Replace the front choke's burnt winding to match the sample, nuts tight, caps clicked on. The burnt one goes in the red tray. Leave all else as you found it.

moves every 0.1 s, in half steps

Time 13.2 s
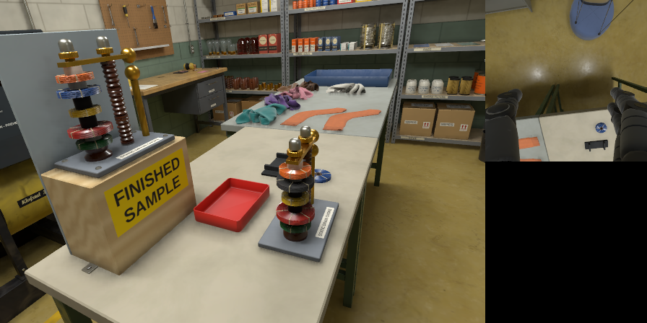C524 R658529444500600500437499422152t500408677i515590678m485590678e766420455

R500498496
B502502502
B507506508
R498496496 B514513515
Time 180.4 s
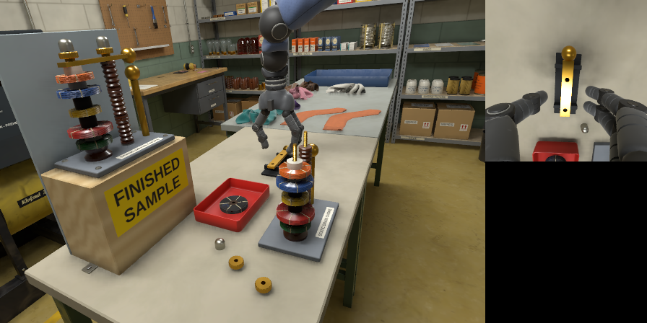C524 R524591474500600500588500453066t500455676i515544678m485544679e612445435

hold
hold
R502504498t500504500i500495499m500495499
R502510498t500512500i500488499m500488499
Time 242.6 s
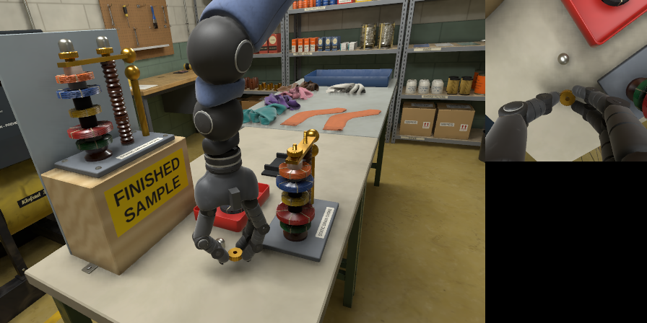C524 R491600364500600500593500537019t500478676i515520678m485520678e558441412

R504408500500498500500
R508396501500494500500e553456507
R514392507500488498500e559456508
R521396513500480498500
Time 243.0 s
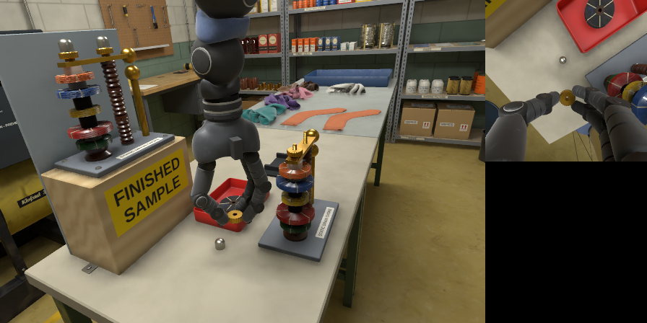C524 R494577365499600500590501544019t500478676i515520678m485520678e571430413

R525400518500474498500
R534404526502466498500
R540412531502458498500
R546422535500454498500
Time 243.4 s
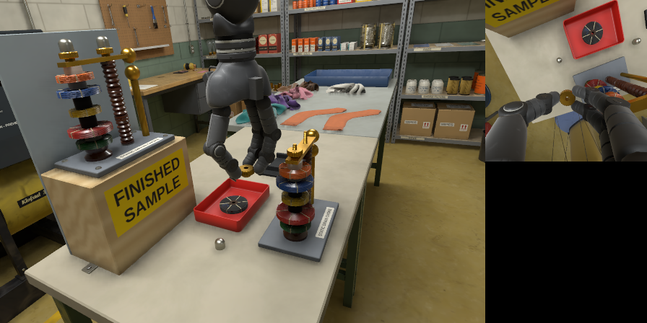C524 R501557371499600500575501566019t500478676i515520678m485520678e588420414

R551432541500450498500
R555442545502444498500
R557450546502440498500e579492513
R559458546502438498500e577500515
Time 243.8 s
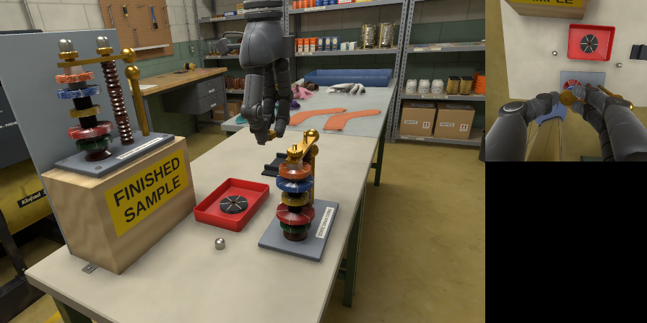C524 R512546382499600500541501591019t500478676i515520678m485520678e607417417

R563468550502436498500e577502513
R563478552502436498500
R563488552502436498500
R557502546502440498500
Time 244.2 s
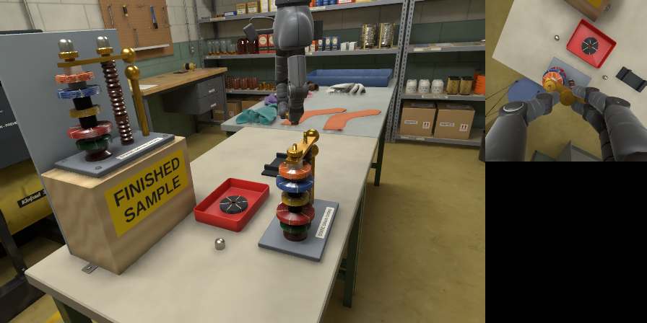C524 R526542393498600499494501600019t500478676i515520678m485520678e626418420

R549516539502448498500
R534522526502466498500
R517520511502484498500
R506510502
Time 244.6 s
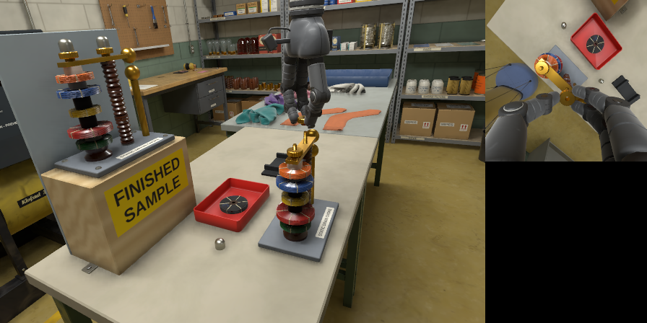C524 R531547398499600500473500596019t500478676i515520678m485520678e632421422

hold
hold
R504498498502494500500
R502502498502484498500
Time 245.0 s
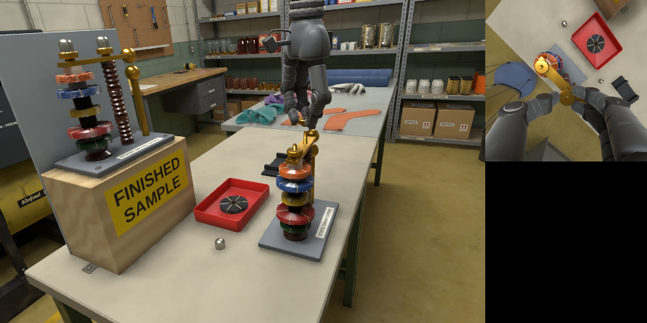C524 R531547398500600500471500596019t500478676i515520678m485520678e632420422

R502504496500478498500
R502506496500478500500
R502510498500486502500
R502512498
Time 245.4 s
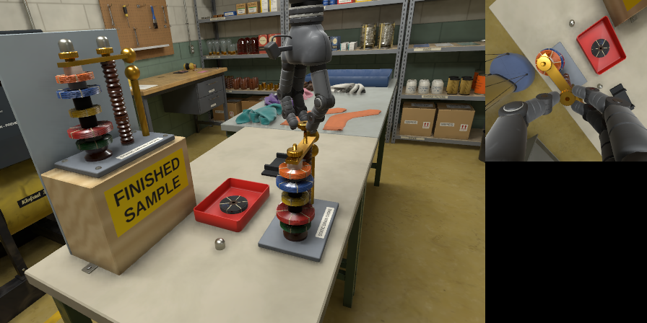C524 R531550398500600500458500591019t500478676i515520678m485520678e630420422

R504512498500498500500
R502512498
R502514498
R502514498
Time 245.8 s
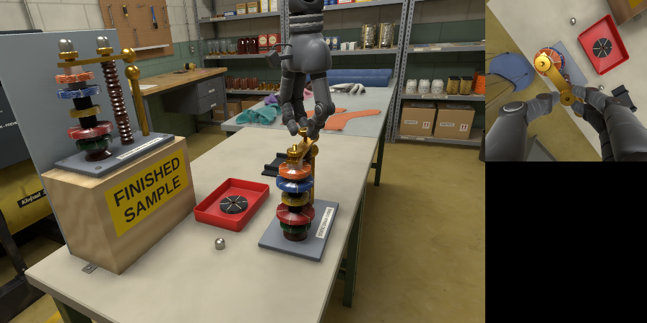C524 R531553398500600500457500590019t500478676i515520678m485520678e629422423

R502514498
R502512498
hold
hold
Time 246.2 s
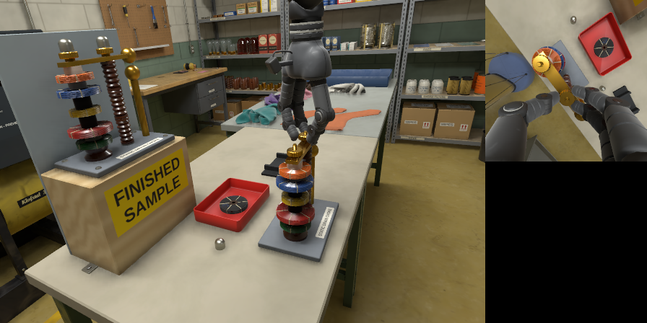C524 R532555398500600500457500590019t500478676i515519678m485520678e628423424

hold
R502498498500512500500t500511496i500492497m500492497
R500498498500526500500t500512496m500491497
R500498498500548502500i500491497
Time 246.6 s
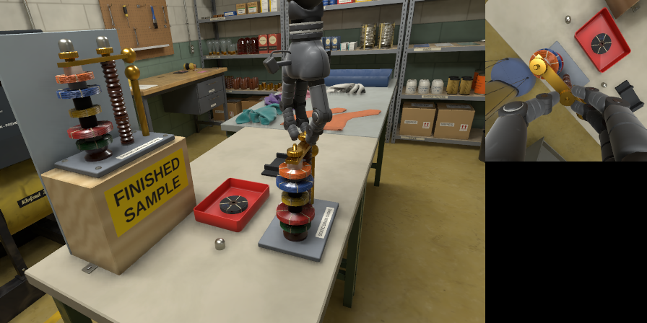C524 R531556398500600500470500595019t500478676i515519677m485520678e628424425

R500498498500570502500
R500498498500586500500t500513496
R500498498500592500500
R500498500502596500500
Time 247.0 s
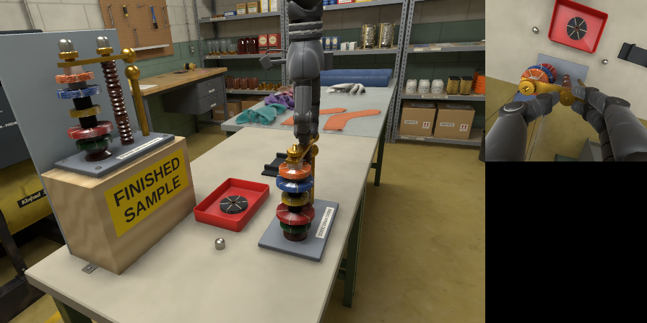C524 R531555398500600500534500594019t500478677i515519677m485520678e629428427

R502498500502596500500
R502498500502596502500
R502498500500596502500
R502498500500596500500
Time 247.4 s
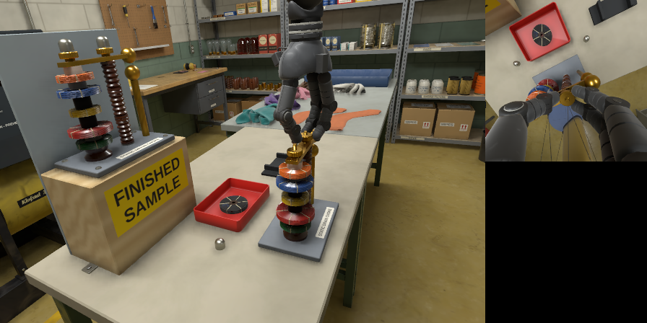C524 R531555398500600500583500556019t500478677i515519677m485520678e630432430

R502498500500598500500
R502498498502598500500
R504498498502596500500
R504498498502594500500
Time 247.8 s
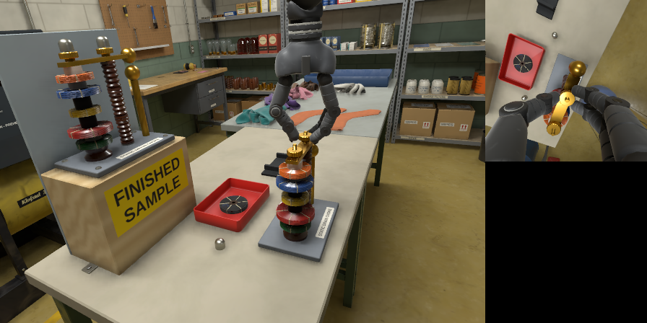C524 R531556399500600500597500477019t500478677i515519678m485520678e630435432

R504498498500596500500
R504498498500596502500
R504498498500596502500
R504498496500596500500
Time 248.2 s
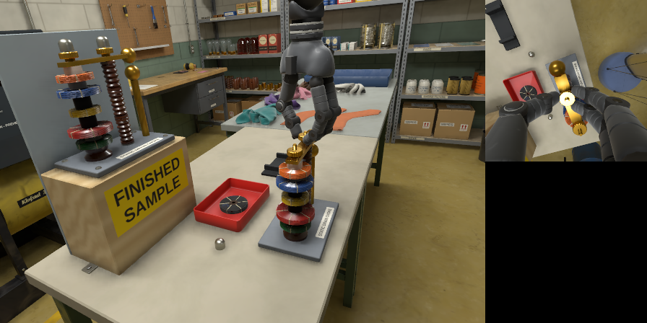C524 R531556399499600500557500418019t500478677i515519678m485520678e631440434

R504498496500596500500
R504498496502596500500
R504498496500596500500
R502498496500596500500
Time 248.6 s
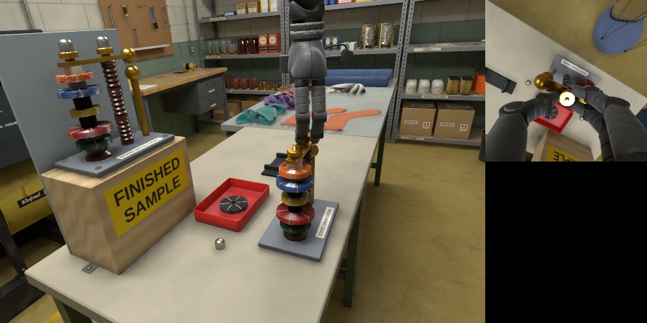C524 R532556399500600500489500401019t500478677i515519678m485520678e631443435

R504498496500594500500
R502498496500590500500e499482492
R502498496500588500500e499472486
R502498494502592500500
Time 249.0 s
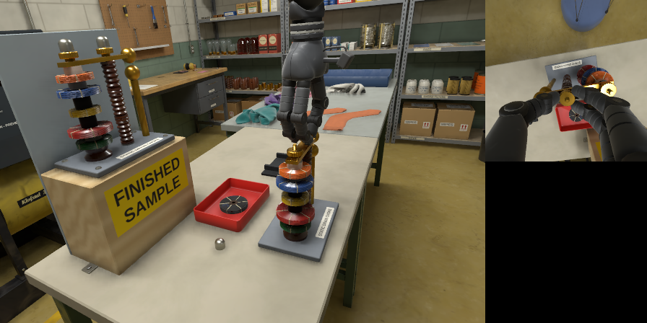C524 R532556399500600500428501431019t500478677i515519678m485520678e630440434

R502498496500596502500
R502498496500596502500
R502498496500596502500
R500498496500594500500
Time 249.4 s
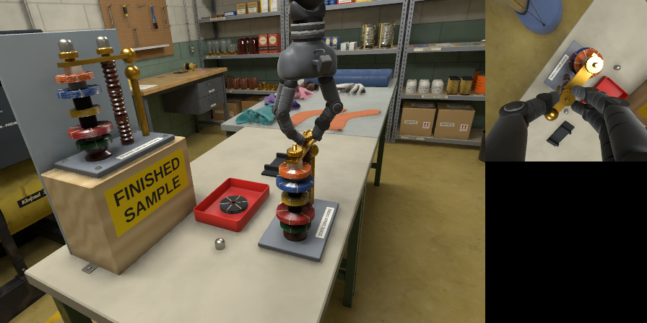C524 R532556398500600500400500495019t500478677i515519678m485520678e631443435

R500498496500596500500
R500498496500596502500e500510504
R500498496500584502500e501470486
R500498498500568500500t500513495i500493498e496434466
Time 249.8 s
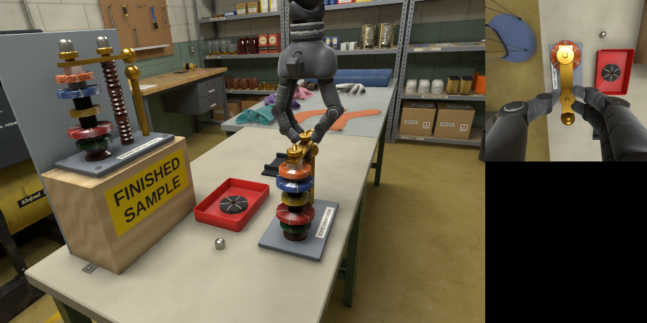C524 R532556398500600500419500558019t500478677i515519678m485520678e630441435

R500498498500538500500e498452474
R502498498500512502500
R502498500500502502500
hold
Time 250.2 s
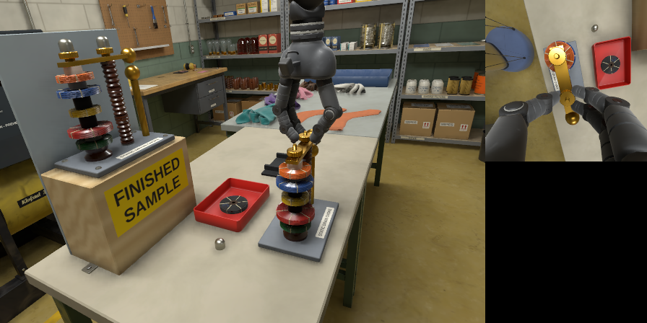C524 R532556398500600500426500567019t500478677i515519678m485520678e630434431

Rt500510496i500494498m500493497
R502496498500498500500t500503499i500498499m500498499
R502496498500494500500t500499500i500501500m500501500
R504496498502490500500t500498500i500502500m500502500
R504496498502482500500t500497500i500503500m500504500
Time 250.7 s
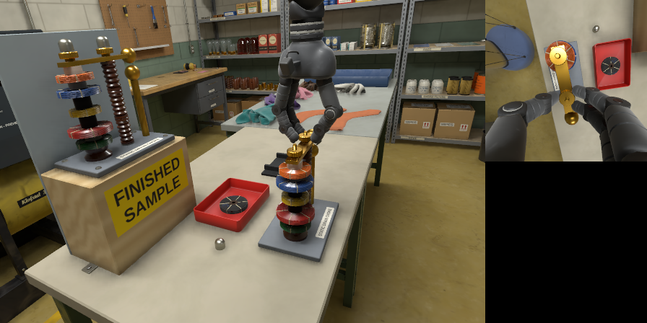C524 R532556398500600500423500564022t500476677i515520678m485521678e630434431

R504496498500460500500t500497500i500504500m500504500
R502498498500438500500
R502498498500422500500i500503500
R502496498500412500500
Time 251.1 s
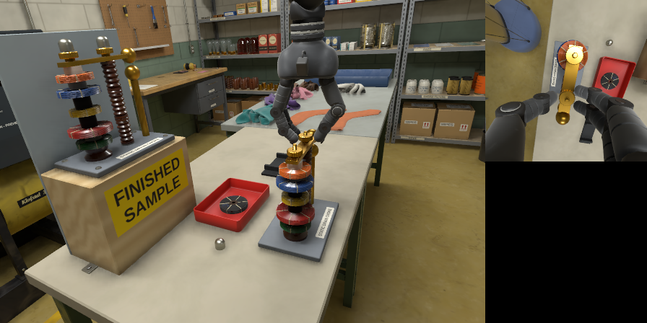C524 R532556398500600500406500535029t500473677i515524678m485525678e630432430

R502496500500406500500e499486490
R502496500500406498500
R502496498500408498500
R502498498500406500500
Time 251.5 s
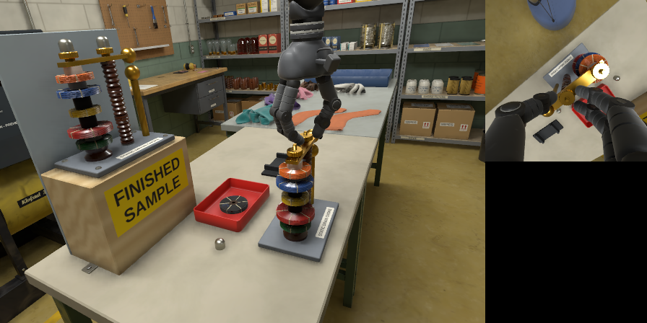C524 R532556398500600500409501458030t500473677i515525678m485525678e629428427

R502498500500406500500
R500496500500406500500e497484490
R500496498500406500500
R500496496500406500500
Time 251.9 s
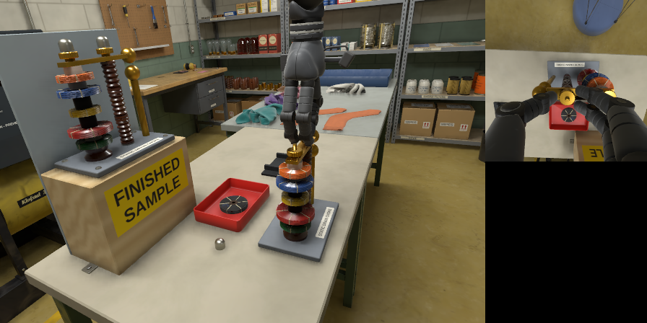C524 R532556399500600500459500409030t500473677i515525678m485525678e629424425

R502496498500408500500
R500496498500406500500
R500498498500406500500e491484489
R502498498500408498500
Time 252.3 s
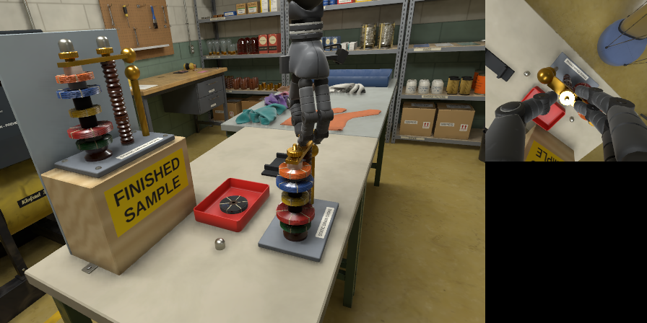C524 R531556399500600500529500404030t500473677i515525678m485525678e627420422

R500496496500406500500
R500496496500404500500
R502496496500402500500
R502496496500402500500e495482484
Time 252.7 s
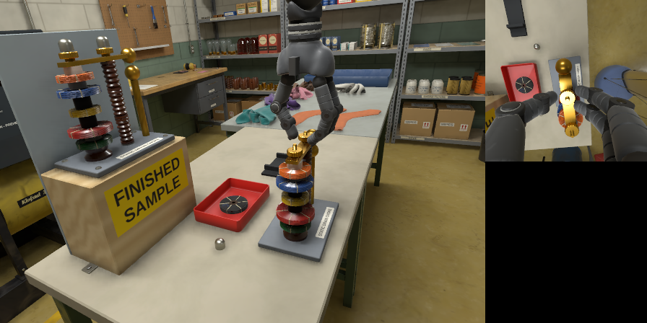C524 R531556399500600500585500448030t500473677i515525678m485525678e626416419

R502496496500404500500
R502496496500402500500
R502496496500402500500
R504498498500402500500
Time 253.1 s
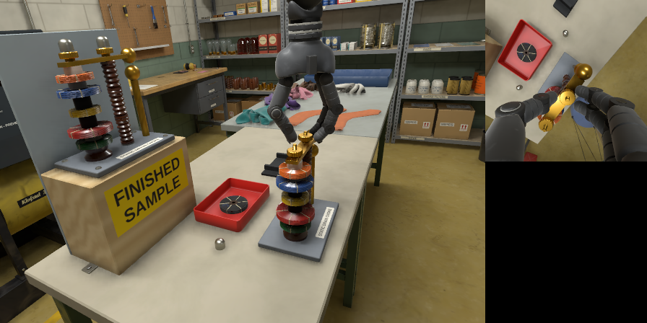C524 R531556398500600500598500519030t500473677i515525678m485525678e625411415

R504498496500404500500e491484485
R502496496500404500500
R502496496500402498500
R504496498500400498500
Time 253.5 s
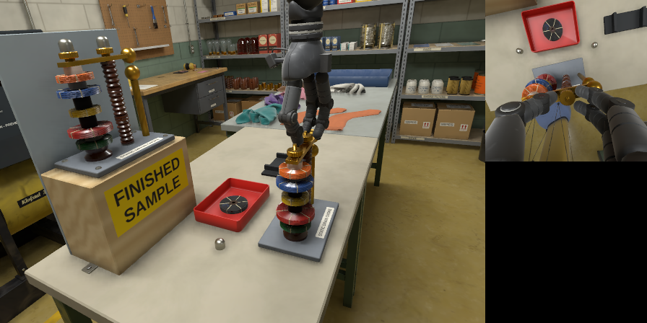C524 R531556398500600501560499580030t500473677i515525678m485525678e622407410

R504496498500402500500
R504496498498404500500e495486486
R504496498500404500500
R502496498500414500500e505514516
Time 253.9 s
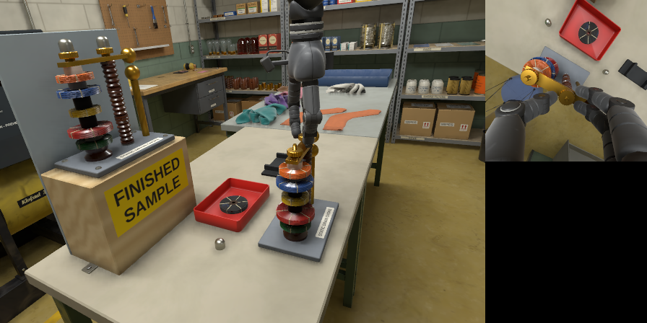C524 R532556398500600500499500600030t500473677i515525678m485525678e621403406

R502496498500428500500e512528527
R504498500500454500500
hold
hold
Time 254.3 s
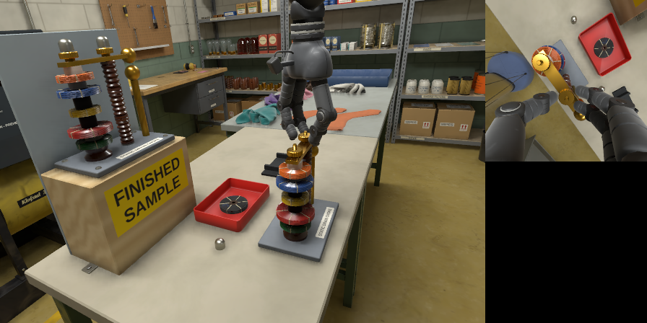C524 R532556398500600500456500590030t500473677i515525678m485525678e623405409

R500496496500500500500
hold
Rt500506500i500495500m500495500
R502498498500502500500
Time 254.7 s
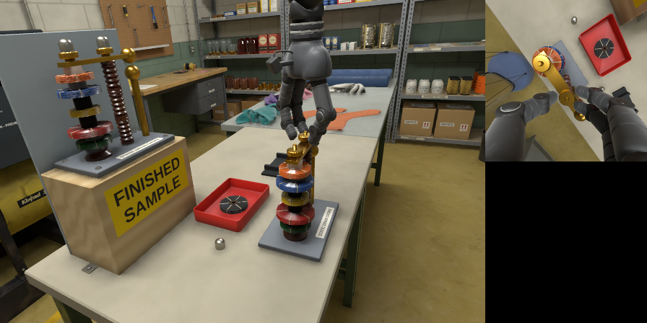C524 R532556398500600500456500590028t500474677i515525678m485524678e623405409

R502498498500504500500t500506500i500495500
R502498498500504500500t500500499i500495500m500495500
R502496498500508500500i500495500m500495500
R502496498500516500500i500495500m500500501
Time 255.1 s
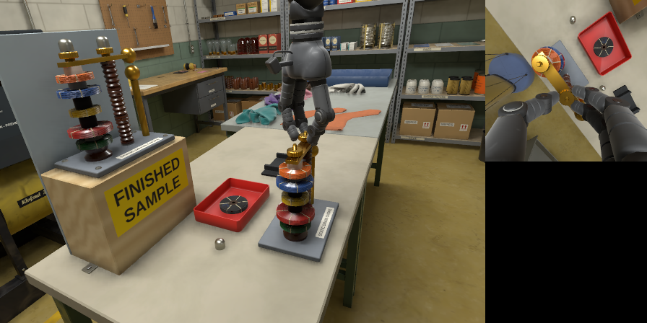C524 R532556398500600500459500591020t500476677i515519678m485519678e623406409

R502498498500532500500t500506499i500498499m500498499
R502498496500556500500t500512497i500495498m500494498
R502498496500576502500t500514496i500494497m500492497
R500498498502588502500i500493497m500492497
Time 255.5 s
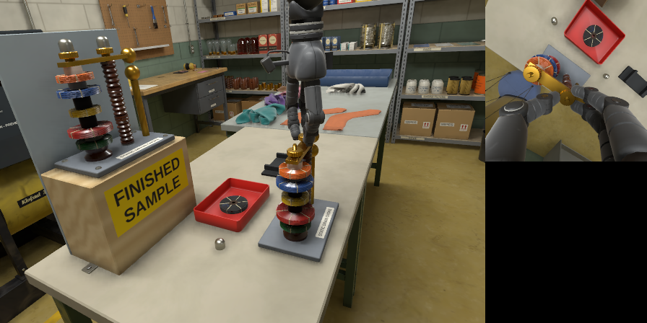C524 R531556398500600500497500600017t500479676i515518678m485519678e624408412

R500496498502594500500t500512495i500491496m500490496
R500498498500594500500t500514495i500490496m500489496
R500498498500594500500e503520520
R502496498500594502500
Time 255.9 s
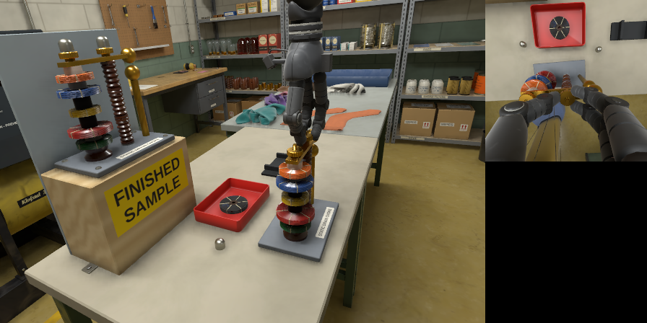C524 R531556398500600500563500578017t500479676i515518678m485519678e625412416

R502496498502596502500
R502496500500594500500
R502496498500596500500
R502496498500596500500e501520516
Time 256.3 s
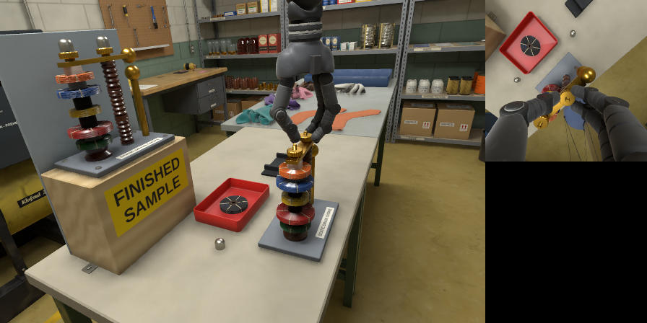C524 R531556398500600500597500526017t500479676i515518678m485519678e627417419

R502496498502596500500
R502496498502594500500
R502498498500596502500
R502498498500596502500
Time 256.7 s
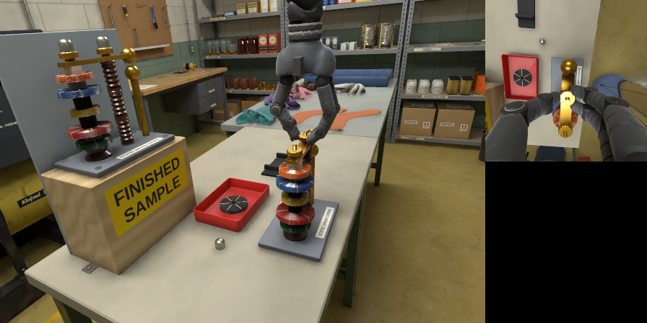C524 R531556399500600500585500447016t500479676i515518678m485519678e628421423

R504496498500594500500
R502498498500594500500e501518512
R502498498500596500500
R502496496502596500500
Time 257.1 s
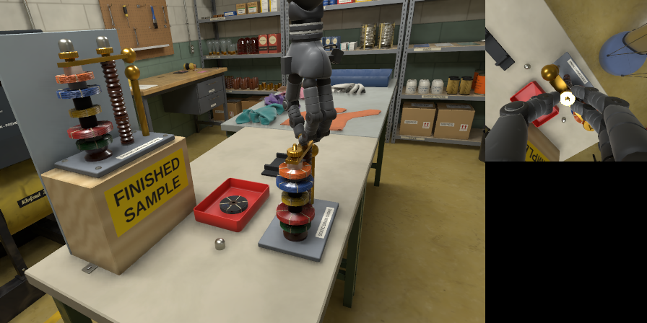C524 R531556399500600500529500404016t500479676i515518678m485518678e629425425

R502498496502596500500
R502498496500596500500
R502496496500596502500
R502498496500594502500
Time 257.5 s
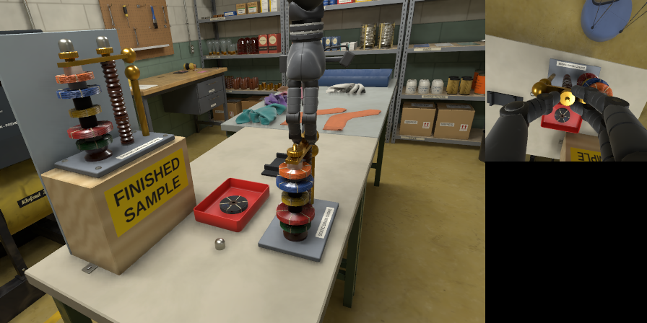C524 R532556399500600500458500409016t500479676i515518678m485518678e629429428

R502498496500594500500
R502496496500596500500e501518510
R502496496500596500500
R502498496500596502500
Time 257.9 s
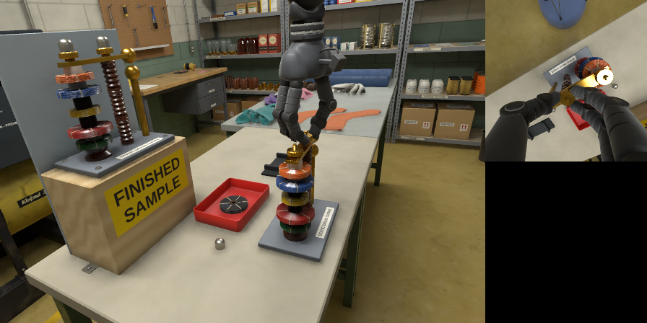C524 R532556399500600500413500451016t500479676i515518677m485518678e630433430

R502498496500594502500
R502496496500594500500
R500498496500596500500
R500498496502588500500e499514508
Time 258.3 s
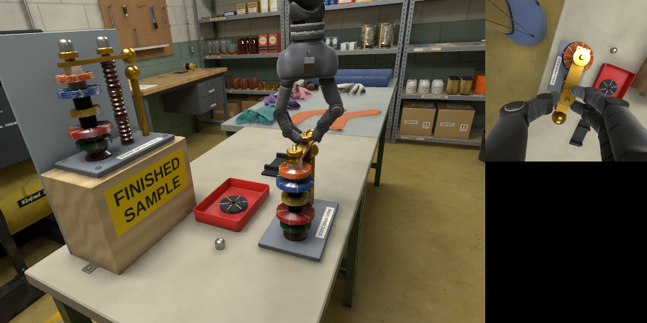C524 R532556398500600500404500529016t500479676i515518677m485518678e630437433

R500496498502578500500e498486494
R500496498500554500500e497466482
R502498498500526502500
hold
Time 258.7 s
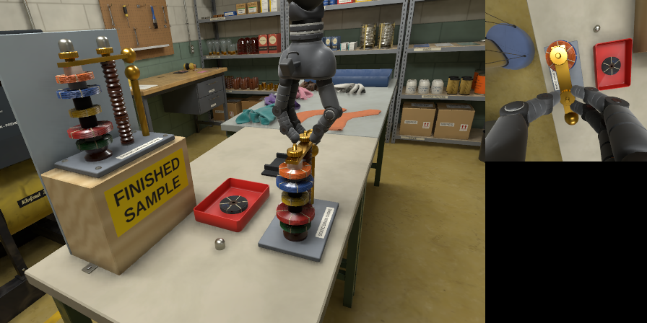C524 R532556398500600500424500565016t500479676i515518677m485518678e630433430

hold
hold
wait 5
R502496498500498500500t500508497i500494498m500494498
R502496498500496500500t500501500i500499500m500499500
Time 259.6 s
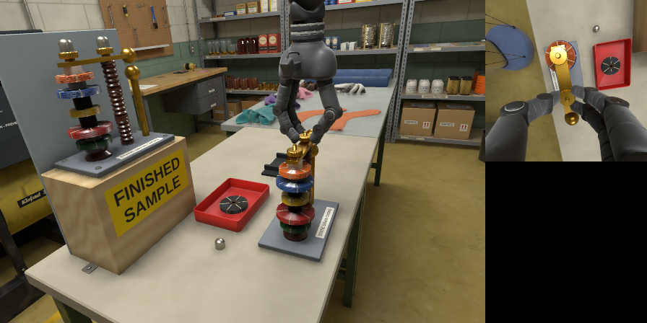C524 R532556398500600500424500565017t500479677i515518677m485518678e630433430

R502498498500490500500t500499500i500501500m500501500
R502498498500482500500t500498500i500503500m500503500
R502498498502460500500t500497500i500504500m500504500
R502496498502438500500t500496500i500505500m500506500
